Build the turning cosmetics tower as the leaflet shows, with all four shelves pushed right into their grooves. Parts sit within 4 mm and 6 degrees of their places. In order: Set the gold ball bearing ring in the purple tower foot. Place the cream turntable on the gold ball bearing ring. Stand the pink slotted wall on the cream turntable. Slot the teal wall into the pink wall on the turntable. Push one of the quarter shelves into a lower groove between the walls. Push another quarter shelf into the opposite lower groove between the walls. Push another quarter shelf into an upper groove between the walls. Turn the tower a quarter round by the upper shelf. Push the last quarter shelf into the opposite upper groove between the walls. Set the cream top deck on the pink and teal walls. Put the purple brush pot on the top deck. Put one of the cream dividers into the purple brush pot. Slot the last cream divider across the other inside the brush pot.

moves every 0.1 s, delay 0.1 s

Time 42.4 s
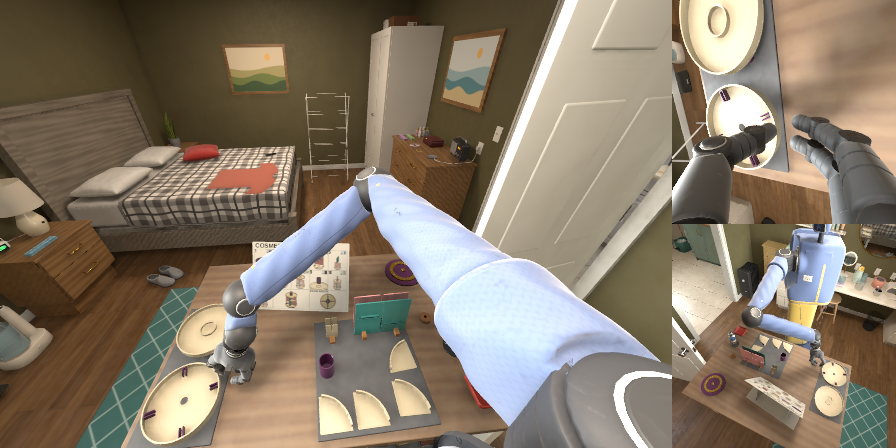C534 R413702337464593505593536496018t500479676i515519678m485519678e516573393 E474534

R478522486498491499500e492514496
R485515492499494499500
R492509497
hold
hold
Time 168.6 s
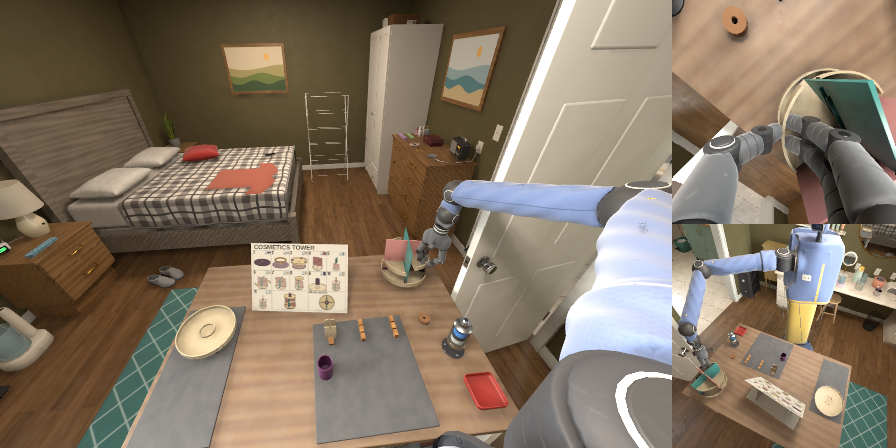C535 R597690448492599508425489565000t500488676i515509678m485510677e644563351 E474534

R495501503501506501500
R494502504500507500500
R494501503499507499500
R494501503499507499500
R494502503500506499500
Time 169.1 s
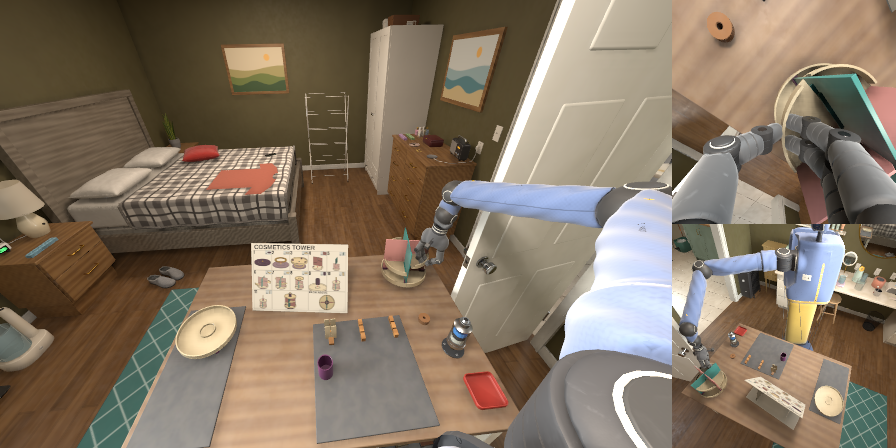C534 R595689450492599509433488573000t500488676i515509677m485510677e644564352 E474534

R495502502500504500500
R497502501
hold
hold
Rt500510496i500494498m500492497
Rt500499500i500499500m500499500
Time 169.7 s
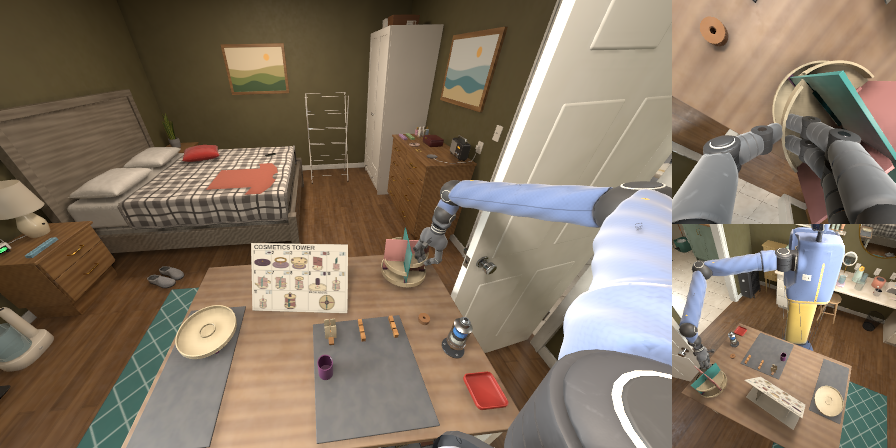C534 R595689451492599509437488576000t500487676i515509678m485510678e643564353 E474534

Rt500498500i500501500m500501500
Rt500498500i500503500m500503500
Rt500497500i500504500m500504500
Rt500496500i500507500m500505500
Ri500508501m500506501
Ri500507501m500506501
Ri500506501m500505501
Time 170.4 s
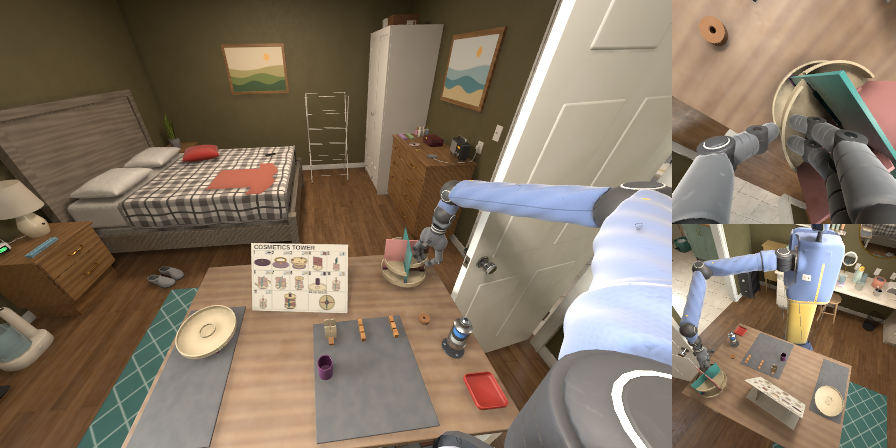C534 R595689451492599509437488576012t500481677i515516677m485516678e643564352 E474534

Rm500504501
hold
hold
R497501501i500500501
R496501502i500499500
R496502503m500501500
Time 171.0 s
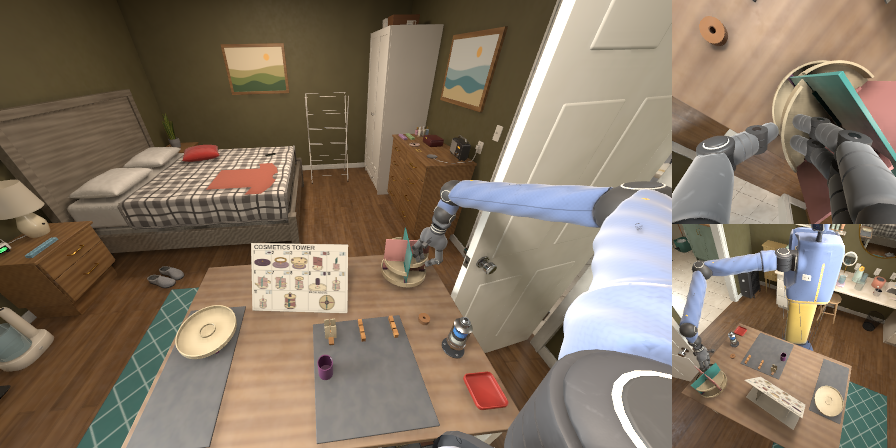C534 R594689451492599509437488576016t500481677i515520678m485520678e643564353 E474534

R496502503i500499500m500498500
R496502503i500499500m500498500
R495502503i500499500
Rm500499500
Ri500499501
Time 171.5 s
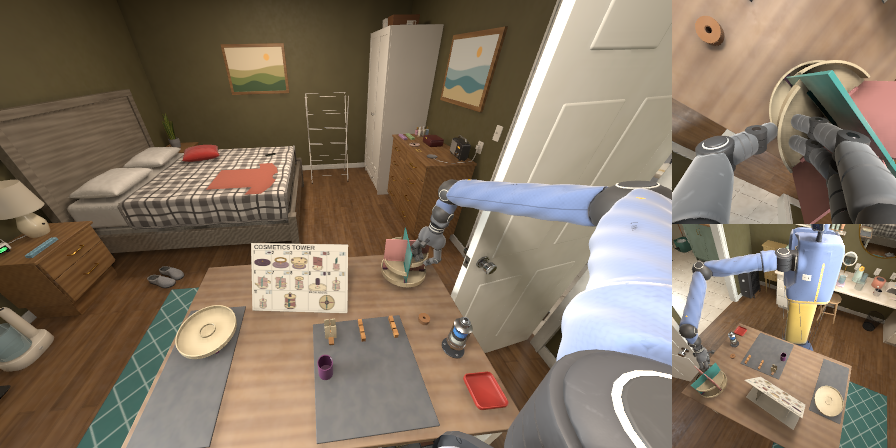C534 R593689452492599509437488576015t500480677i515518678m485517678e642564354 E474534

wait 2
R500502499
R501502497t500502500
Ri500499500
Ri500499499
hold
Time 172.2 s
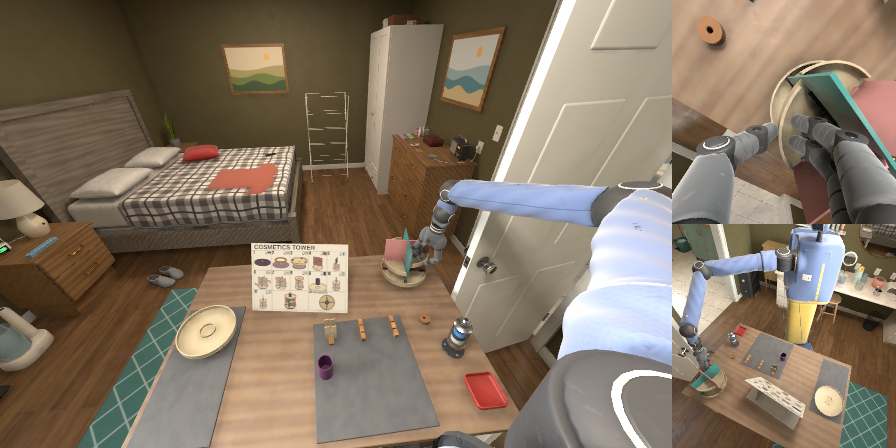C534 R594689451492599509437488577013t500481677i515517678m485517678e643564353 E474534

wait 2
R498491500t500499500
R499480499
R503471493e512493488
R504470485500499499500t500498500i500502500m500502500e516491482
R489472478505492496500
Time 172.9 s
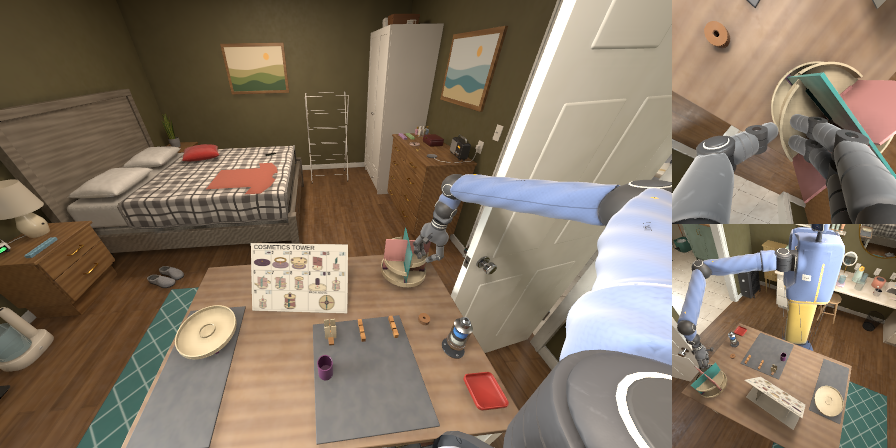C535 R595680449493599510437488576014t500481677i515517678m485517678e647560347 E474534

R467476474510483493500i500502500
R448482474513477491500
R438486477514475490500
R435491479514474490500
R435493479513474491500e500501499
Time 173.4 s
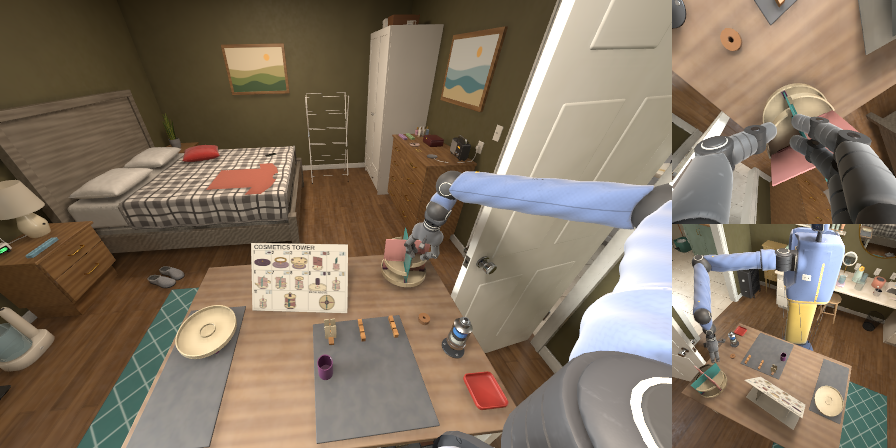C534 R578669438499596527416485551018t500479677i515519678m485519678e651560344 E474534

R437496479511474491500e498499503
R436497479510474492500e497500505
R437499479508474492500
R436500479506474492500
R436501478505474492500
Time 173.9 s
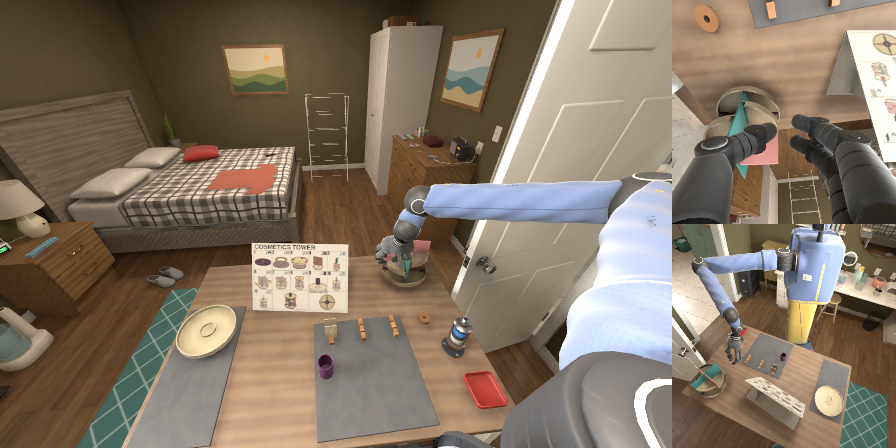C534 R546666428496589546400494504018t500479677i515519678m485519678e643559355 E474534

R434501477504474492500e484501515
R435501478503475492500e481500517
R435502478503474492500e480501516
R437506478503474492500e480506514
R437507478503474492500e478506515
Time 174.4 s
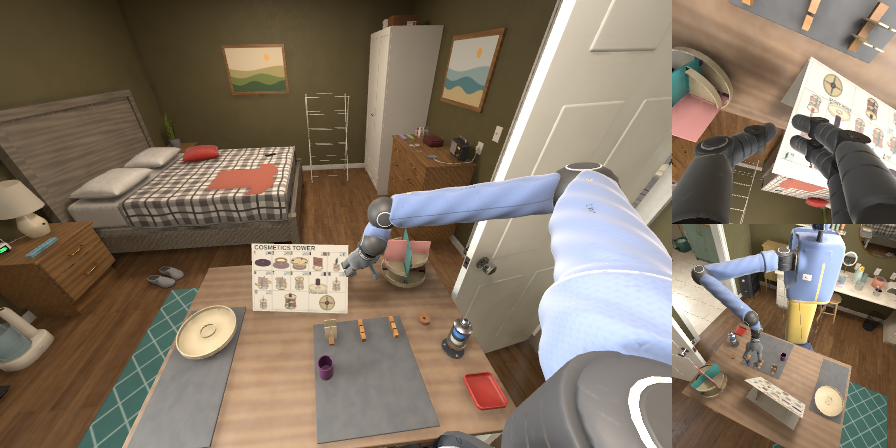C534 R510666415486586549412512454018t500479677i515519678m485519678e619560373 E474534

R437509478503474492500e475507514
R437512479503474492500e474506515
R438516480503474492500e473507514
R438518480503474492500
R439520480503474492500
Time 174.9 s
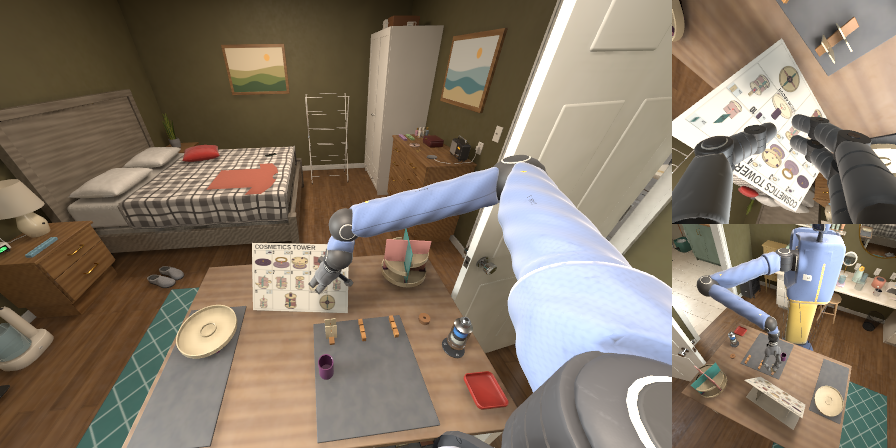C534 R482670405477586546441526423018t500479677i515519678m485519678e598561385 E474534

R440522480503474492500e471514510
R440525479502474492500e467512509
R442526480502474492500e467513506
R442527481503474492500e466512506
R442529481503474491500
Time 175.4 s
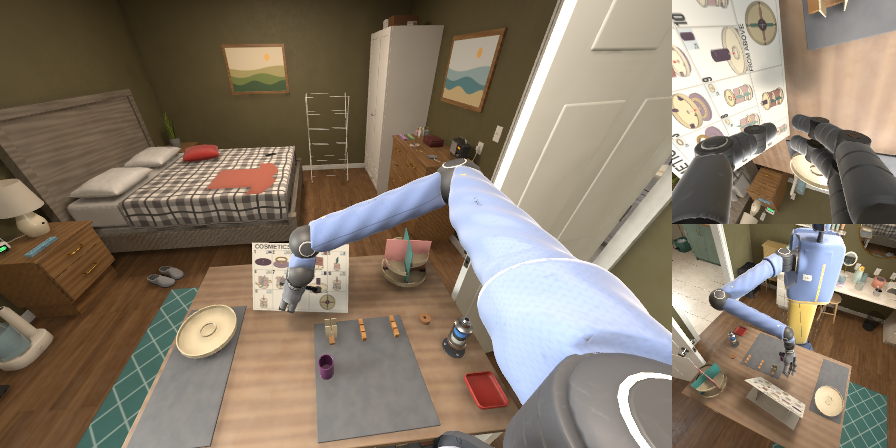C534 R448683392470588538492537407018t500479677i515519678m485519678e562569394 E474534

R442529481503474491500
R442529481502474492500e461512501
R443528481502474492500e458509499
R443529481503474492500e455509497
R443529482503475492500e453508495
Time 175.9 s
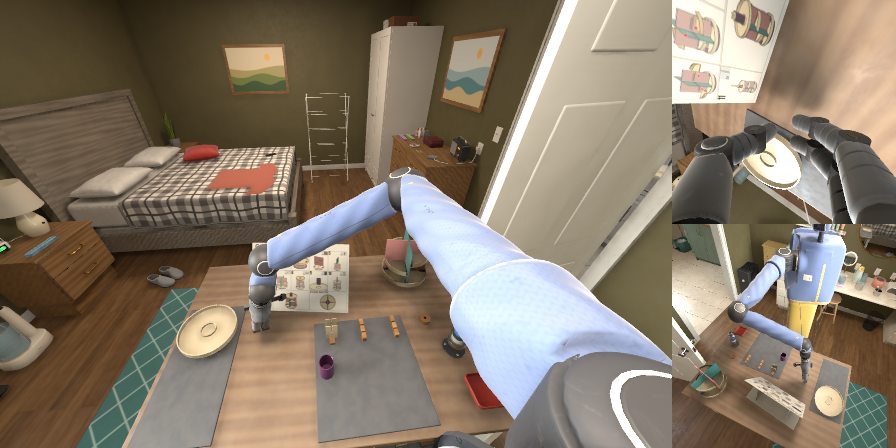C534 R419697382469591528541539418018t500479677i515519678m485519678e529575395 E474534

R446527483502476492500e455506493
R452523485502478493500e460503492
R461520488502482494500
R471515491502487496500
R480511494501491498500
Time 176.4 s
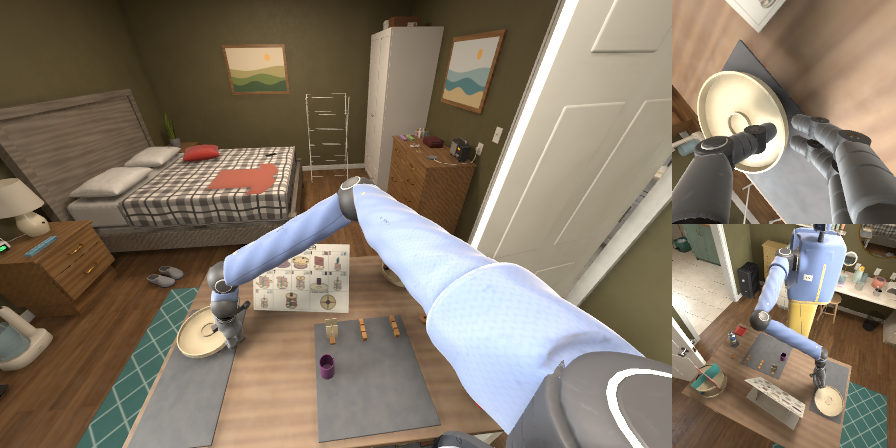C534 R396709374472594521572535440018t500479677i515519678m485519678e507578390 E474534

R489507497
hold
R499502500500500500500
hold
R498502500
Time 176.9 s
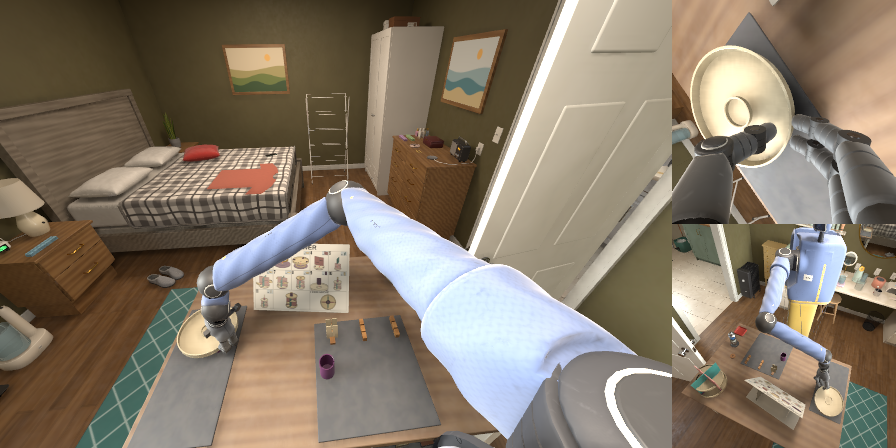C534 R391711373472594519577534446018t500479677i515519678m485519678e501579388 E474534

hold
hold
hold
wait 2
R500503501
hold
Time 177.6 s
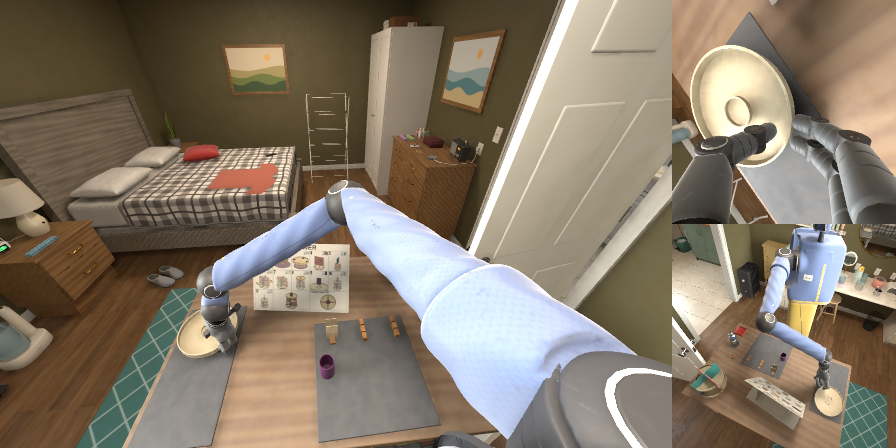C534 R391711373472594519577534446018t500479677i515519678m485519678e501579388 E474534

hold
hold
R500510501
R502518502
R501521502
